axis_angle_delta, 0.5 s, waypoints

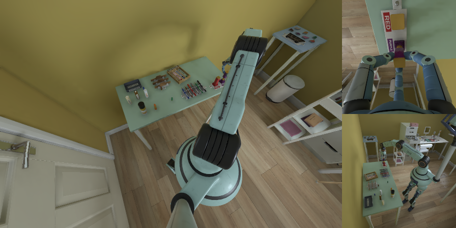R 215 -642 103, 1 2 -100, 62 -78 -1, 20, tips 0 -19 146, 17 10 146, -14 8 146. Base. Camera 17 165 744, 34 -33 -88, -70 -72 0

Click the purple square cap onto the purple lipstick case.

position: 0.1 0.0 -3.1; rotation: -0.93 -0.35 0.10 0.1; gripper: 0.6; thumb: 0.2 1.5 -0.7; index: -1.9 -1.4 -1.3; middle: 1.4 -0.6 -0.8
